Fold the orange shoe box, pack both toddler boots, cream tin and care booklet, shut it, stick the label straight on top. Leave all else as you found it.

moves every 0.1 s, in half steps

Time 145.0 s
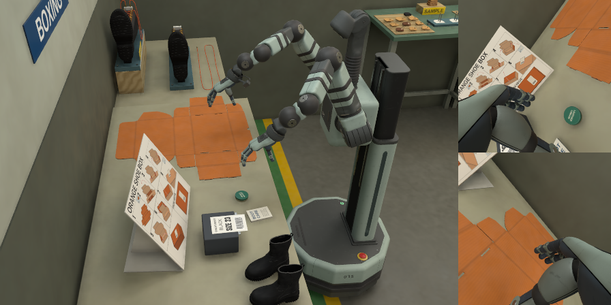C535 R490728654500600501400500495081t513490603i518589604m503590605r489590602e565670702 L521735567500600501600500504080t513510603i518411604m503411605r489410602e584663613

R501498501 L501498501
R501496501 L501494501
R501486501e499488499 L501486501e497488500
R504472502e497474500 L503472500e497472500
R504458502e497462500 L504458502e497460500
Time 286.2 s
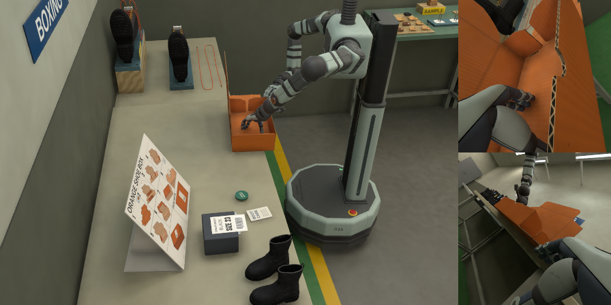C535 R552792770464567435467426442081t513490603i518589604m503589605r489590602e589722842 L525776678497600502570503429080t513512603i518411604m503413604r490410602e573676623

R499500501
R496500501 Lt500498501m500494502
R496500501 Lm500493501
hold
Lm500492500
hold
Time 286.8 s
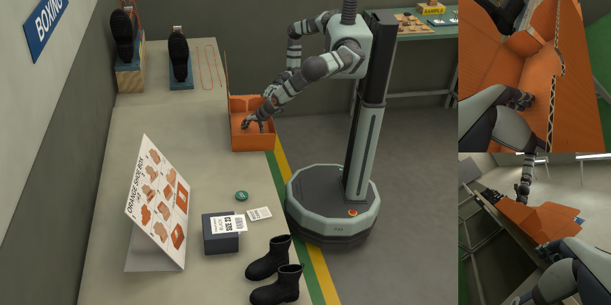C535 R552792771464567435467426442081t513490603i518589604m503589605r489590602e589722842 L525775678497600502570504429080t513511603i518411604m504413606r490410602e574676623

R489498497 Lm500492500
R469496488 Lm500491500
R454494480
R448492477e483502488 Lt500499500
R459484483500500500500 Lm500490499
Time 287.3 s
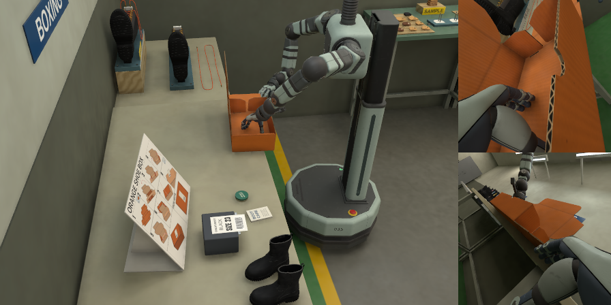C535 R543791767464567435467426442081t513490603i518589604m503589605r489590602e586722839 L525775677497600502570504429080t513510603i518411604m504412606r490410602e574676623

R478464491
R493450496 Lm500490499
R497444497500498500500
R499444496500496500500 Lm500497500
R496444493499494501500 Lm500500501
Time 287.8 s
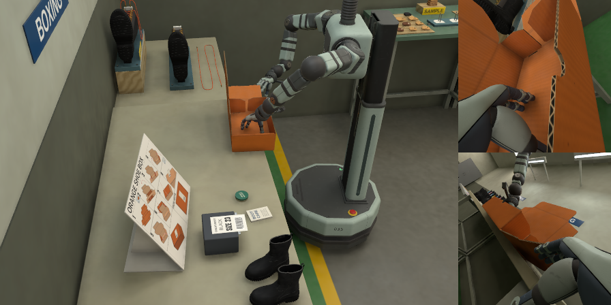C535 R541778766464567435468426441081t513490603i518589604m503589606r489590602e585712843 L524776678498600502570502429080t513512603i518411604m503402604r490410602e573676623

R496448487m500501499 Lm500503502
R495450480497496500500 Lt500497501i499500500m501505502
R492452474497496500500m500502499 Lt500496501m501507502
R491452473496496501500 Lm501508502
R490454471497496503500 Lt500495501m501510502
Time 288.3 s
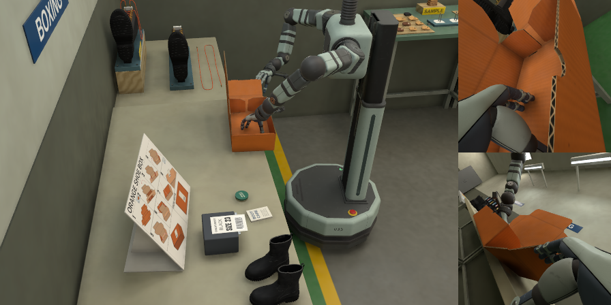C535 R540765760466565432471424442081t513490603i518588605m503589605r489590602e584704845 L524776678498600502570503429080t513512602i517411604m503402604r490410602e573676623

R488458467497496503500m500502500 Lt501493502m500511502
R486462461m500501500 Lt501492502i500499500m500513502
R487466457497500500500i499502499m500499500 Lt501491503m501514503
R486470456496500501500i499503499 Lm501516503
R484472454 Lt501491502m501516503
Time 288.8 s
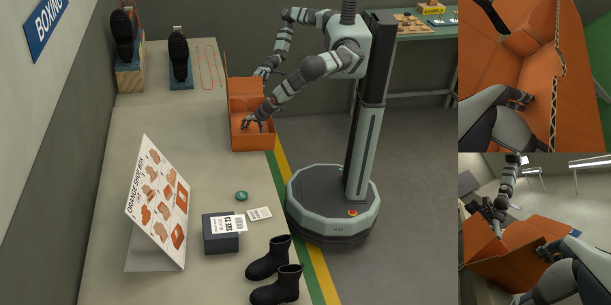C535 R536756751466563430473422443081t513490603i517587605m503590605r489590602e580701843 L524776678498600502570502428080t513511603i517411604m503405604r490410602e573676623

R483474453499500501500 Lm501516503
R484476451i500503499 Lm501516503
R484480451i501503499e475500477 Lm501516503
R483484450501500499500e474498475 Lt500494501m501516503
R482490449504500499500e471500469 Lt500495501
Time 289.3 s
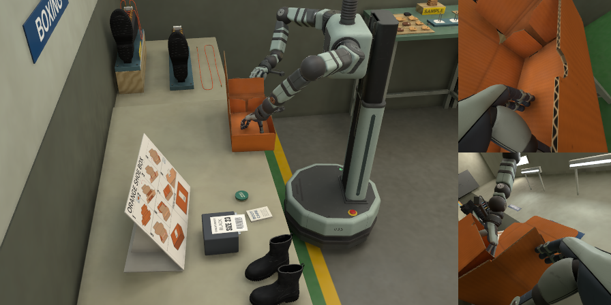C535 R532751738466563430473422443081t513490603i518591604m503590605r489590602e573700837 L524776678498600502570503429080t513509603i517411604m503411605r490410602e573676623

R483494447506500497500 Lt500497501i500499500
R483494447506500497500
R480492447506500497500i500499500 Lm501509502
R480496447509500497500 Lt499497500
R480504447516498493500 Lm500508503
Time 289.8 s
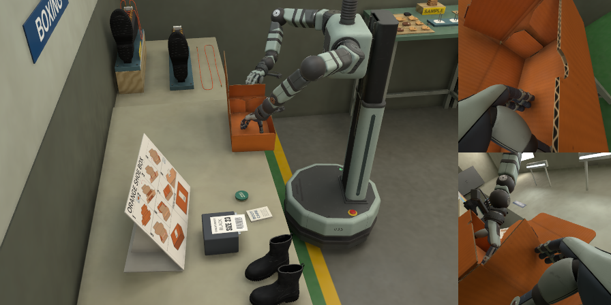C535 R527750726468567433471426439081t513490603i518590604m503590605r489590602e565698827 L524775678497600502570503429080t513509603i517411604m503414605r490410602e573676623

R482514451524496488500 Lm500507503
R482520454530496485500i500500501 Lm501506503
R486524461533498485500 Lm501506502
R492524471534502484500i500498501 Lm501505502
R498526480536504483500m500500501
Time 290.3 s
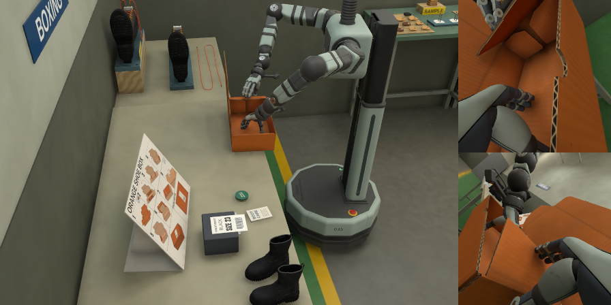C535 R524756716479587455464450421081t513490603i518589604m503589605r489590602e558688814 L524775678497600502570504429080t513507603i517411604m503413606r490410602e573676623

R500532486536504483500i500499500
R499534493537500484500 Lm501504501
R499532499536494485500 Lm501503501
R494526505533488488500e493476455
R491518508530478491500i500501500 Lm501502501
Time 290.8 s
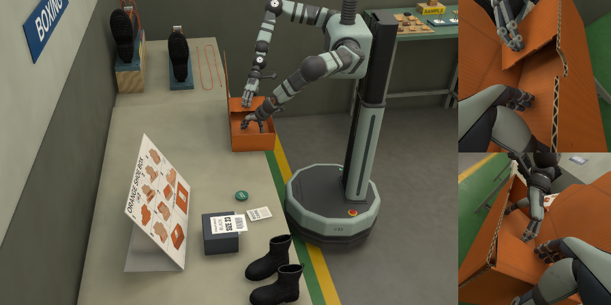C535 R524763716491598481462479410081t513490603i518588604m503590605r489590602e554678801 L524775678497600502570503429080t513507603i517411604m504413605r490410602e573676623

R490512510527472494500m500499500
R488510511527470494500
R488512511527472494500 Lm500501502
R488512511527472494500
R488512511527470494500 Lm500500502
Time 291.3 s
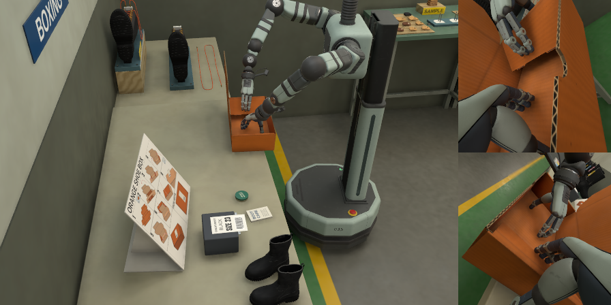C535 R521766719498600503486503401081t513490603i518589604m503590605r489590602e554673790 L524775678497600502570503429080t513507603i517411604m503412605r490410602e573676623

R488514511527470494500
R493512510521476496500
R496506507511488498500m501498500 Lm500499501
R498502504504496499500
Rm501498501
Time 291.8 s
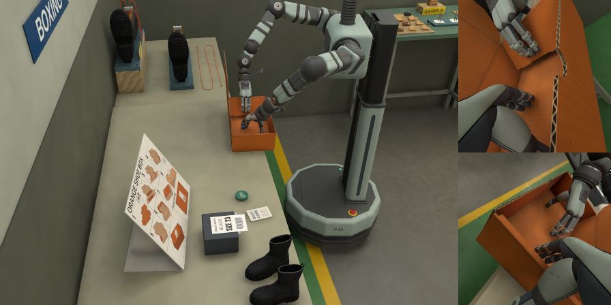C535 R519767721499598517502517402081t513490603i518590604m503591605r489590602e554673781 L524775678498600502570503429080t513506603i517411604m503412606r490410602e573676623

Lm500499501
Rm500497501 Lm500498501
hold
Ri500499501
Lm500497500
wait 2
Lm501497500
L507520496496500496500
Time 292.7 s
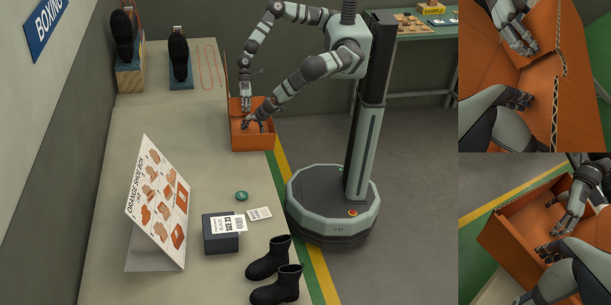C535 R519767721499598517502517402081t513490603i518588605m503590605r489590602e554673781 L524775678498600502570503429080t513506603i517411604m503411605r490410602e573676623

Lm501496501
Lt500500501m500496501
Lt500499500
Ri500501500 Lt500500499
Rt502509501m500501500r500495501 Lt500500499m500495500
Rt503514502m501500500r499487503
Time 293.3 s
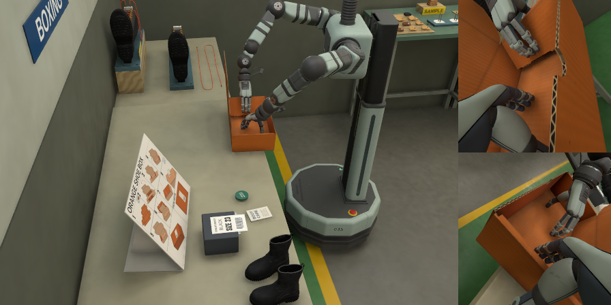C535 R519767721499598517502518402081t513491604i518589604m503590605r489590602e554673781 L524775678497600502570503429080t513506603i517411604m504411605r490410602e573676623

Rt504526503i500499500m501500500r498487503
Rt502526501m500495500r500498499 Lt500500501
Rt502523500i500490502m499487501r501493500 Lm499495500
Rt502520498i501487503m499487501r500487501
Ri503487502m498491502r497487501
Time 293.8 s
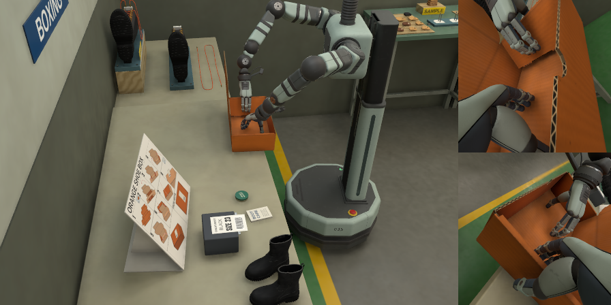C535 R520767721499598517503518402045t517524606i518582606m503582606r489580604e554673781 L524775678498600501570503429080t513506603i517411604m504411605r490410602e573675623

Rt501508499i504486502m498488500r496486500 Lm500494500
Ri504486501m498488499r497486500
Rt500506499i503486500m500489500r498487499
Rt499511496i500487499m501491500r500487498
Rt498511496m502492500r502488498 Lm499493500
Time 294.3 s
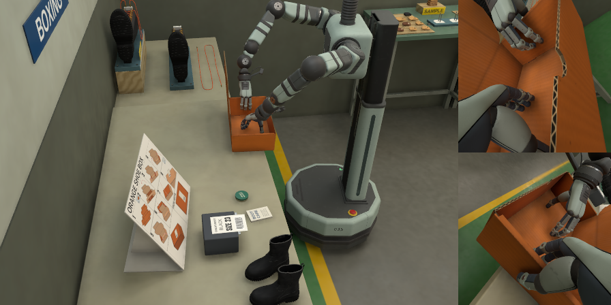C535 R520767721499598518503518402023t517531605i523566607m501567606r484565604e554673780 L524775678498600501570503429080t513506603i517411604m504411605r490410602e573675623

Rt497511496m502492500r505488498
Rt497512495m502492500r506488497
Rt496514495m502492500r505488497
Rt497508497i495486497m501494497r503495498
R498502504500500500500t499519492i494480495m500491496
